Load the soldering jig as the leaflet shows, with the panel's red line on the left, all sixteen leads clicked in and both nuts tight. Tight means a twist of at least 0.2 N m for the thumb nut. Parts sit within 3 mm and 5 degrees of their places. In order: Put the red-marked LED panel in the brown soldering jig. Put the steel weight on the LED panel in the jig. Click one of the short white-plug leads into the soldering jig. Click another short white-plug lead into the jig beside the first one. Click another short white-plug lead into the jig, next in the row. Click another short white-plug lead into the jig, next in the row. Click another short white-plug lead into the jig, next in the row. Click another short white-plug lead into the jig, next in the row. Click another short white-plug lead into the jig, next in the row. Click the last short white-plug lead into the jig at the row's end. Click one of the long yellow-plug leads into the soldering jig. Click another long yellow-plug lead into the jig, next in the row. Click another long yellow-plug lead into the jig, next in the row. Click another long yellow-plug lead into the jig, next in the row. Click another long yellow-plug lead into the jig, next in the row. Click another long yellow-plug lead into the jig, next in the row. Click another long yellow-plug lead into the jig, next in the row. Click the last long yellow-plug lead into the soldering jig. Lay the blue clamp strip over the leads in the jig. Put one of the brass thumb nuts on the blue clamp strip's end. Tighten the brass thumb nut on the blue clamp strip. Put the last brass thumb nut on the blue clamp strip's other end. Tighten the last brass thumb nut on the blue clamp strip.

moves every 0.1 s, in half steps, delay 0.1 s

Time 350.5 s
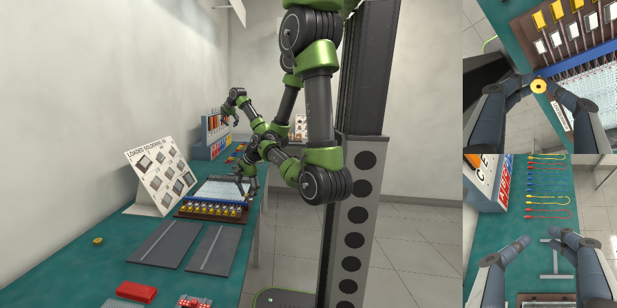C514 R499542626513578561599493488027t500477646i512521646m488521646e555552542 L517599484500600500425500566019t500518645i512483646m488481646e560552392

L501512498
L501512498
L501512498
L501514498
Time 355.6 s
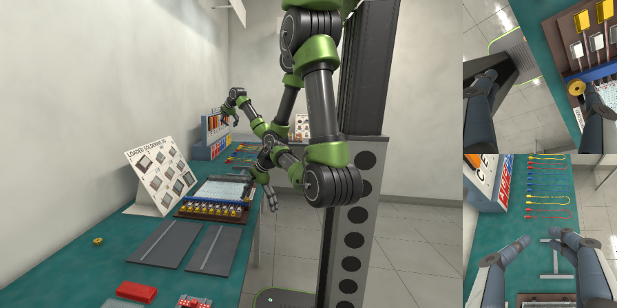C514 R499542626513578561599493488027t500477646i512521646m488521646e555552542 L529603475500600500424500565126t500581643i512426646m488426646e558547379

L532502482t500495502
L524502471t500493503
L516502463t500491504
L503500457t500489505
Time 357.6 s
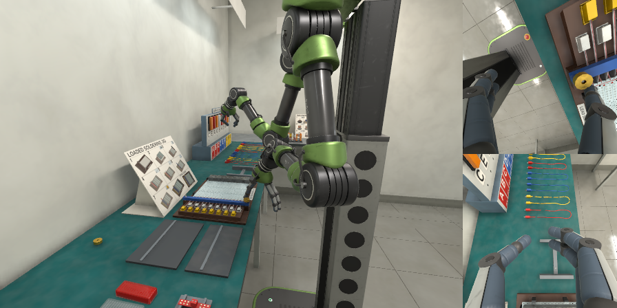C514 R499542626513578561599493488027t500477646i512521646m488521646e555552542 L533603476500600500425500566126t500582642i512426646m488426646e556547378

L514502464t500491504
L503500457t500489505
L490500454t500489505
L476502458t500492503
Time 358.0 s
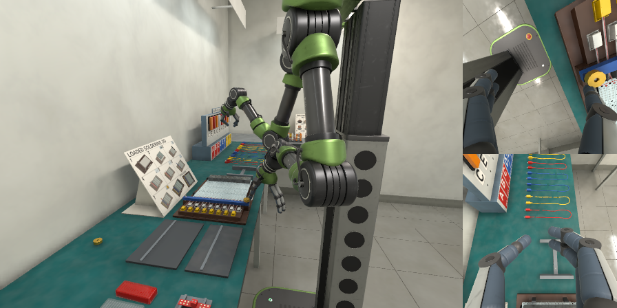C514 R499542626513578561599493488027t500477646i512521646m488521646e555552542 L536603473500600501427500568126t500578644i512426646m488426646e555545374

L462506465t500495502
L460502487t500502499
L464500505t500505498
L472498519
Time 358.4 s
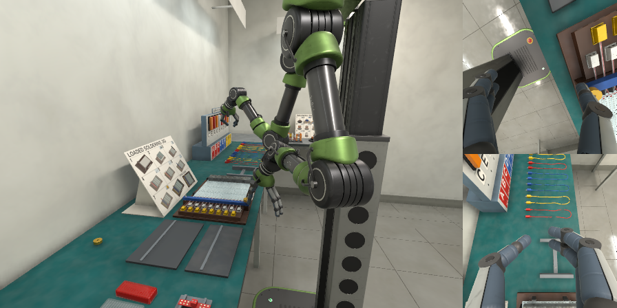C514 R499541625513578561599493488027t500477646i512521646m488521646e555552542 L531604467501600500425500566126t500569648i512426646m488426646e560544370

L480498528t500507497
L491498535t500508497
L500498539t500509497
L514496541t500508497
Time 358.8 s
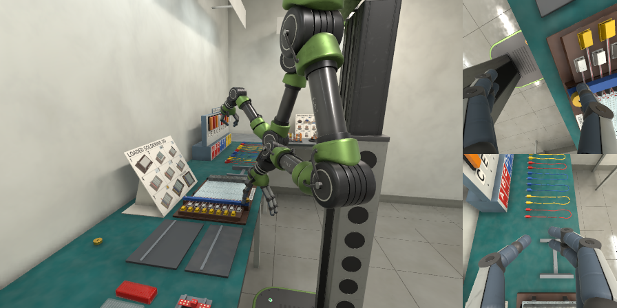C514 R499541625513578561599493488027t500477646i512521646m488521646e555552542 L527604469501600499424501565126t500571647i512426646m488426646e563546375

L526496536
L536498520
L538500506t500498501
L535500493t500497501
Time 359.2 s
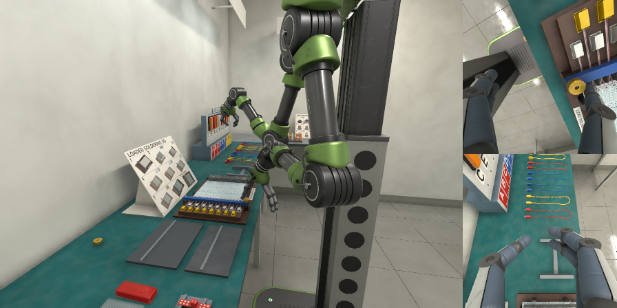C514 R499542626513578561599493488027t500477646i512521646m488521646e555552542 L530604475500600500424500565126t500581643i512426646m488426646e558548379

L530502479t500495502
L524502471t500493503
L516500463t500491504
L503500457t500489505
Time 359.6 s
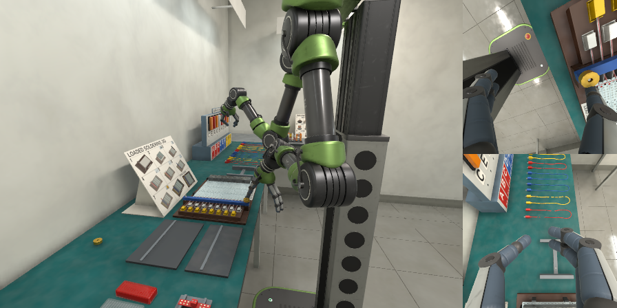C514 R499542626513578561599493488027t500477646i512521646m488521646e555552542 L535604475500600501425500567126t500583642i512426646m488426646e555547376

L489500456t500489505
L474504458t500493503
L462506465t500496502
L462502488t500502499
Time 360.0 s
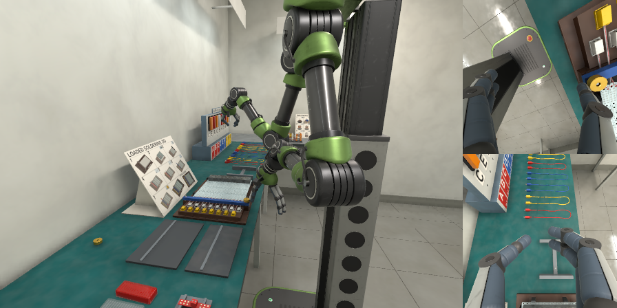C514 R500541626513578561599493488027t500477646i512521646m488521646e555552542 L535603469500600500427500568126t500570647i512426646m488426646e557544371

L465498505t500505498
L472498519t500506497
L480498528t500507497
L489498534t500508497
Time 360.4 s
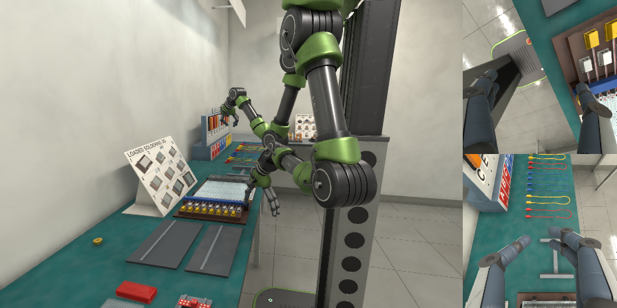C514 R499541625513578561599493488027t500477646i512521646m488521646e555552542 L529604467501600500425501566126t500569648i512426646m488426646e562544372

L500498539t500509496
L509498537t500509496
L511496528t500505498
Lt500501500
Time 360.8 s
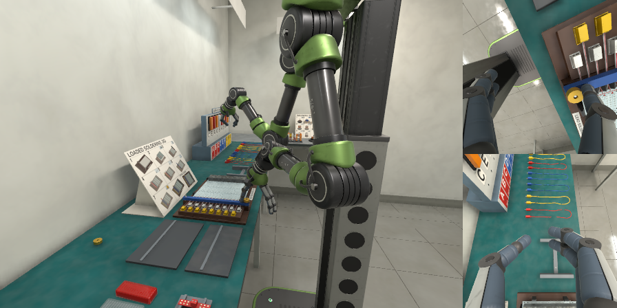C514 R498541625513578561599493488027t500477646i512521646m488521646e555552542 L527604473501600500424500564126t500579644i512426646m488426646e561547378

Lt500497501
Lt500496502
Lt500495502
L502500499t500495502i500501500m500501500
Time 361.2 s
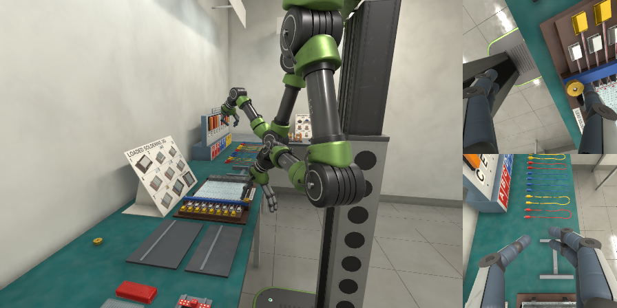C514 R499542626513578561599493488027t500477646i512521646m488521646e555552542 L528604474500600500425500566126t500579644i512426646m488426646e560547379

L506500502t500492503i500504501m500504501
L512500503t500488505i500507503m500507503
L515500506t500485505i500509503m500509503
L517502505t500487505i500506502m500506502
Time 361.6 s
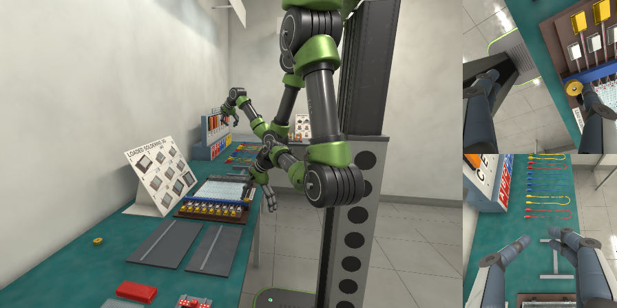C514 R499542626513578561599493488027t500477646i512521646m488521646e555552542 L528604475500600500425500566126t500577644i512429647m488429647e560547379

L518502503t500487504i500504501m500504501
L519502499t500487505i500502501m500502501
L519502497t500490503i500500501m500500501
L519502493t500489503i500501500m500501500
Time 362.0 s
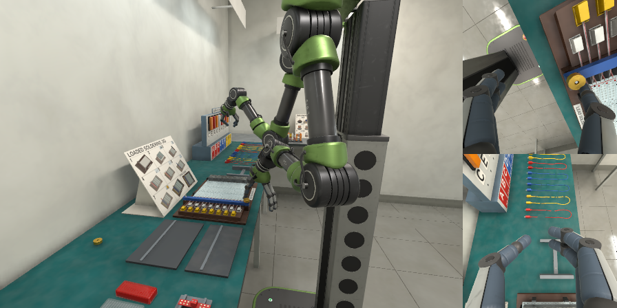C514 R499542626513578561599493488027t500477646i512521646m488521646e555552542 L530603477500600501425500566120t500573646i512436650m488435650e558548379

L518502488t500490503
L514502485t500492502m500500499
L511502480t500491503i500501500m500501500
L508502479t500494501i500500499m500500499
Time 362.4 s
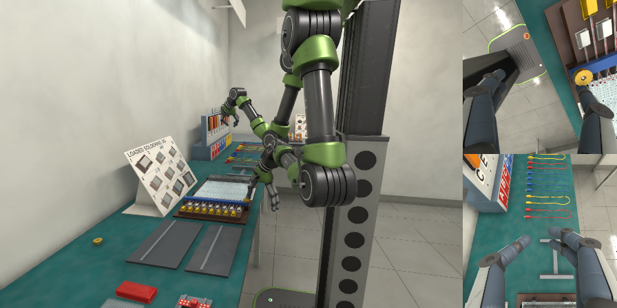C514 R499542626513578561599493488027t500477646i512521646m488521646e555552542 L533603477500600501425500567115t500568647i512437650m488436650e556548379

L504502478t500494501i500501500m500501500
L500502477t500495501i500502500m500502500
L497502479t500497500
L493502480
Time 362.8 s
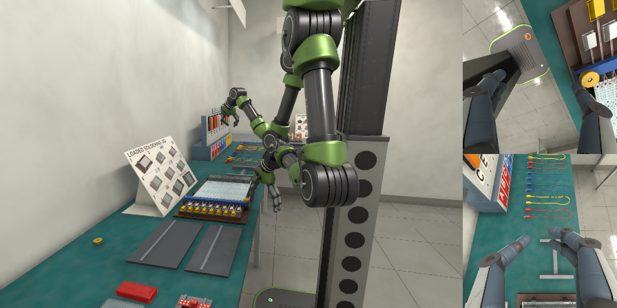C514 R499542626513578561599493488027t500477646i512521646m488521646e555552542 L534603474501600501426500567107t500561649i512438649m488437649e556547376

L491502481t500498500i500502500m500502500
L490500485t500498500i500503500m500503500
L489498487t500501499i500501499m500501499
L488498491t500499499i500502499m500502499
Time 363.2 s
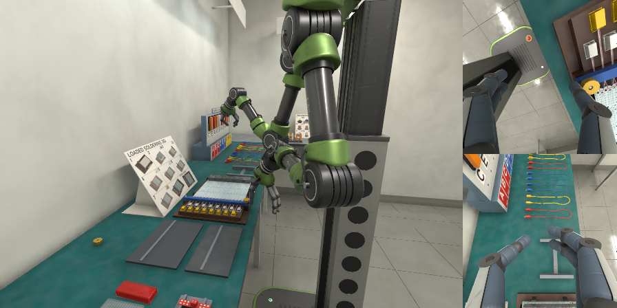C514 R499541625513578561599493488027t500477646i512521646m488521646e555552542 L533604471501600500425500566100t500557649i512441650m488440649e557546374

L488498493t500498499i500502499m500502499
L488500493t500499499
L487500494t500498499i500503500m500503500
L486500496t500496499i500504500m500504500
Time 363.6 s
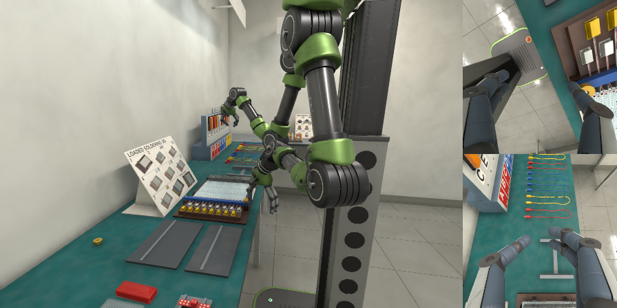C514 R499541626513578561599493488027t500477646i512521646m488521646e555552542 L531604470501600500425500566094t500554648i512443649m488443648e560545374

L486500498i500505500m500505500
L486500498t500497499i500504499m500504499
L487500501t500506498i500495498m500496498
L487498503i500496498m500496498
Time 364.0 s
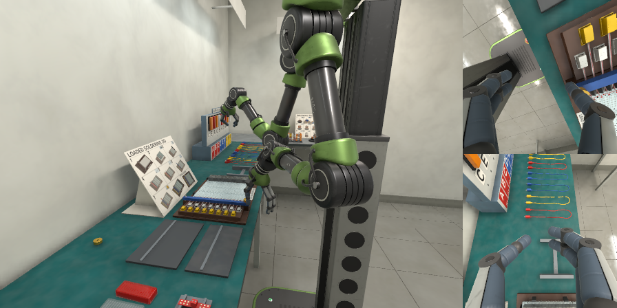C514 R499541626513578561599493488027t500477646i512521646m488521646e555552542 L528604470501600500425500566085t500550647i512448648m488448648e562545374

L488498505m500497499
L488498507t500507499
L487498509t500504499i500502500m500502500
L490498514t500504499
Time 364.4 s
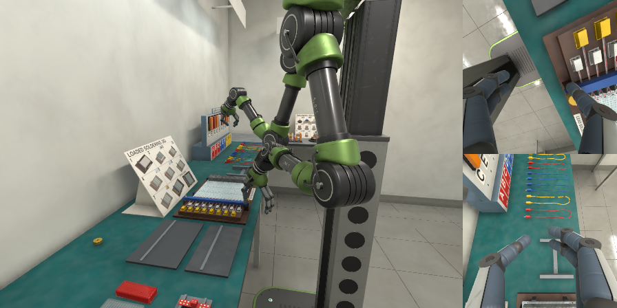C514 R499541625513578561599493488027t500477646i512521646m488521646e555552542 L526604470501600500424501566091t500553646i512444646m488444647e563546376

L491498516
L491498516t500504499
L493498517t500502499
L497498518t500497500i500503500m500503500
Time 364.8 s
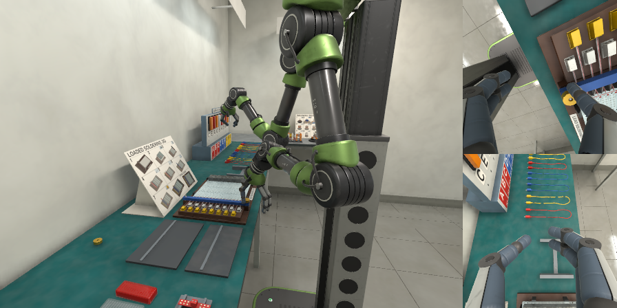C514 R499541625513578561599493488027t500477646i512521646m488521646e555552542 L524604472501600500424501565090t500553646i512446647m488446647e564547378

L500498516t500491501i500506501m500507501
L501498519t500500501i500501500m500502500
L503498519t500499500i500502500m500502500
L507498520t500501500
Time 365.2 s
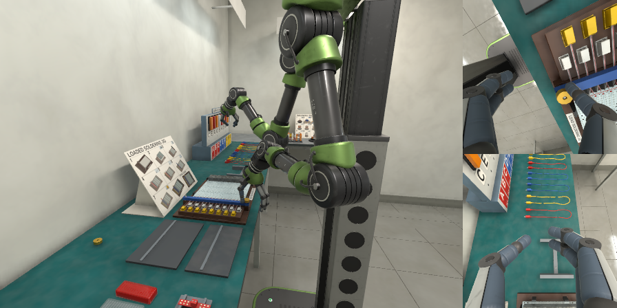C514 R499541625513578561599493488027t500477646i512521646m488521646e555552542 L522604474500600500424500565083t500550646i512450647m488450647e563548381

L509498519
L510498517t500498500
L510498517t500499500
L511500513t500495500i500503500m500503500
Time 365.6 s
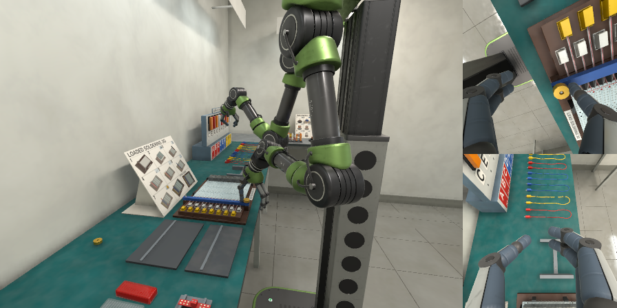C514 R499542626513578561599493488027t500477646i512521646m488521646e555552542 L523604477500600500424500565087t500554646i512450647m488450647e562549383

L513500512t500490500i500507500m500506500
L514500510t500490500m500507500
L516500509t500489500i500506500m500506500
L517500505t500489500m500504500
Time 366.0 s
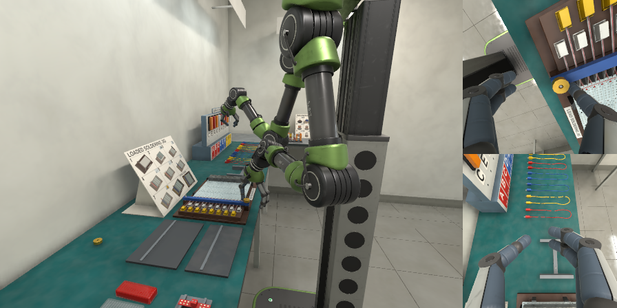C514 R499542626513578561599493488027t500477646i512521646m488521646e555552542 L524604479500600500424500566080t500553645i512455647m488455647e560550384

L520500503t500487500i500506500m500506500
L519500499t500486500i500506500m500506500
L518500494t500495500i500497500m500497500
L517500490t500498500i500501500m500501500
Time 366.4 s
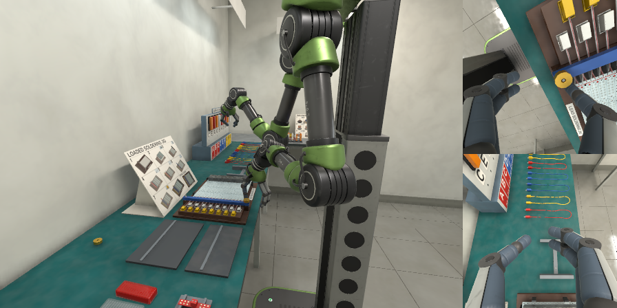C514 R499542626513578561599493488027t500477646i512521646m488521646e555552542 L526604481500600500425500566070t500548645i512461647m488461647e559550385

L514500485t500494500i500497500m500497500
L513500483t500492500
L510500480t500493500i500500499m500500499
L506500477t500494500i500501500m500501500
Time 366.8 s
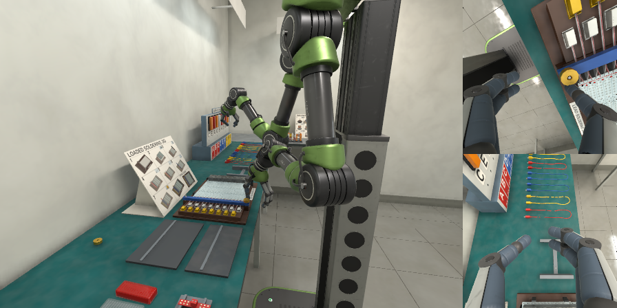C514 R499542626513578561599493488027t500477646i512521646m488521646e555552542 L529604480500600501425500566073t500549645i512459647m488459647e558549383

L500500475m500501500
L497500472
L493500473t500495500
L499500498500500500500i500502500m500502500
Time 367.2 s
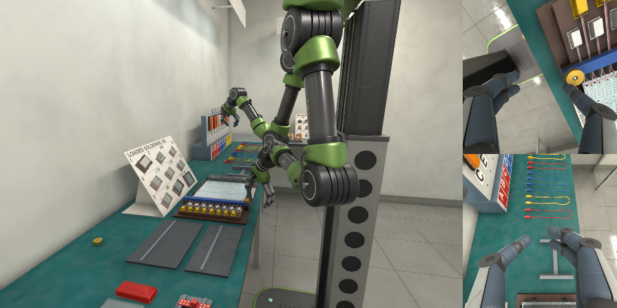C514 R499542626513578561599493488027t500477646i512521646m488521646e555552542 L530604478501600501426500567068t500545645i512460647m488460647e558548381

L498500499499496502500t500494500i500505500m500505500
Lt500490499i500508499m500508499
L501500498t500489499
Lt500488499
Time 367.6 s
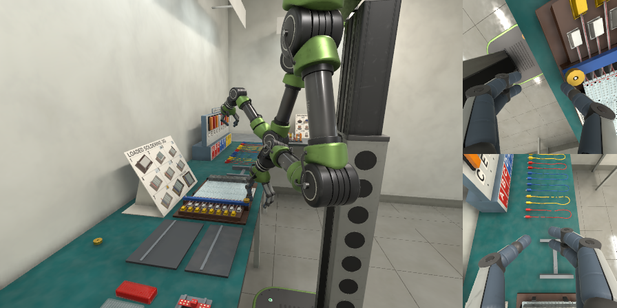C514 R499541625513578561599493488027t500477646i512521646m488521646e555552542 L530604478501600501427500568061t500542645i512464646m488464646e558548381

hold
Lt500504501i500496501m500496501
Lt500510501i500492501m500492501
hold
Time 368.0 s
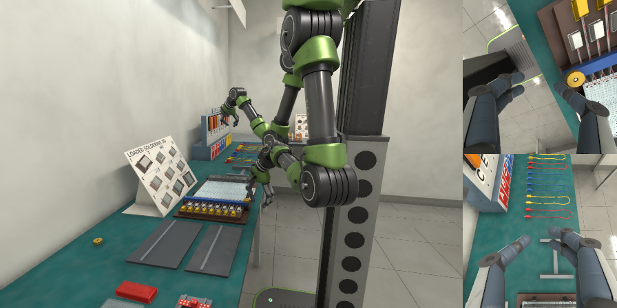C514 R499541626513578561599493488027t500477646i512521646m488521646e555552542 L530604478500600501426500567047t500532645i512467646m488467646e558548381

hold
L504498501498496501500t500501500i500501500m500501500
L507496506497488503500t500496500i500504500m500504500
L504496530498466501500t500492499i500507499m500507499
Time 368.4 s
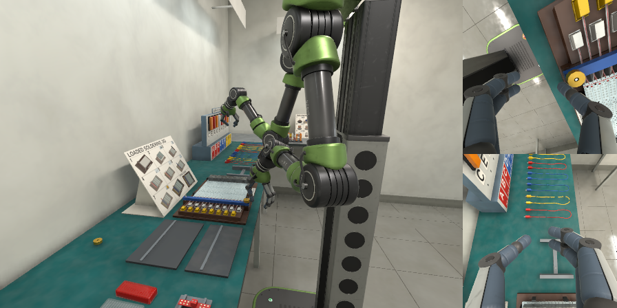C514 R499541626513578561599493488027t500477646i512521646m488521646e555552542 L530604478500600501425500566059t500537645i512461647m488461647e558549381

L498498553499444502500t500492499i500506499
L481498565500426500500t500490498i500509499m500508499
L461498560499416502500t500501501i500500501m500500501
L448496540499414502500t500498500i500502500m500502500
